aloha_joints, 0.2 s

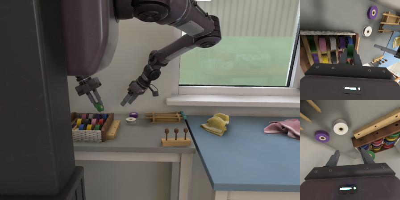R joints 73 44 -98 81 -39 16 63, 558 -112 111, 13 61 -78, -92 38 14, 68. L joints 87 28 -113 86 -43 13 -31, 512 25 117, -1 -44 -90, -1 -90 44, 17. Torso joints 800. Camera -468 -228 411, 96 0 -27, 0 -100 1
[1.511, 0.493, -1.976, 1.494, -0.744, 0.222, -0.540, 0.16, 1.270, 0.775, -1.712, 1.421, -0.680, 0.283, 1.100, 0.61, 0.800]

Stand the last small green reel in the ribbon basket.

[1.584, 0.478, -2.026, 1.505, -0.852, 0.195, -0.521, 0.00, 1.267, 0.703, -1.709, 1.313, -0.690, 0.215, 1.142, 0.61, 0.799]
